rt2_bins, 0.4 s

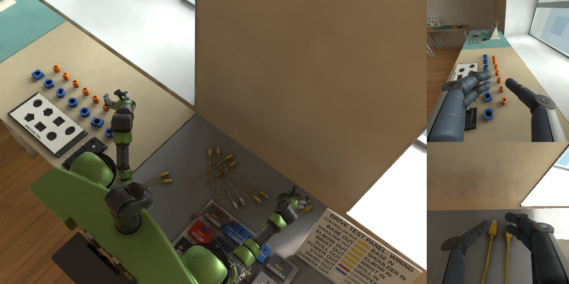R 754 -279 65, 76 -32 -56, -14 -93 33, 24, tips 0 -21 146, 12 20 147, -12 20 146. L 466 638 342, 15 92 -35, 98 -19 -8, 24, tips 0 21 145, 12 -19 146, -12 -20 147. Base. Camera -120 -361 1762, 42 30 -86, 64 -77 4

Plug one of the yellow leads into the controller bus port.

0 128 128 126 128 128 129 205 128 128 128 128 128 128 128 128 128 128 128 128 128 128 128 206 128 128 128 128 128 128 128 128 128 128 128 128
